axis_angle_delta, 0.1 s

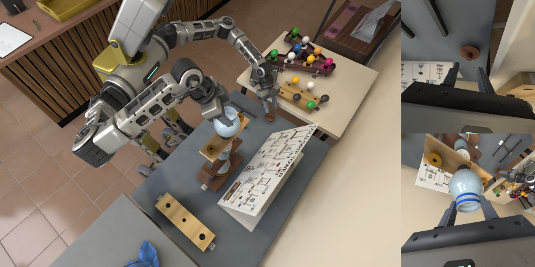R 482 -123 1181, 45 26 -85, -52 86 -1, 51. L 599 271 792, 48 -32 -82, 56 83 0, 41. Base. Camera 586 -487 1729, -23 43 -87, 90 44 -2

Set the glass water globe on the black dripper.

right position: 0.2 0.0 -0.5; rotation: -0.29 0.96 0.01 1.2; gripper: 4.1
left position: 0.1 0.0 -0.1; rotation: 0.20 0.98 0.01 0.1
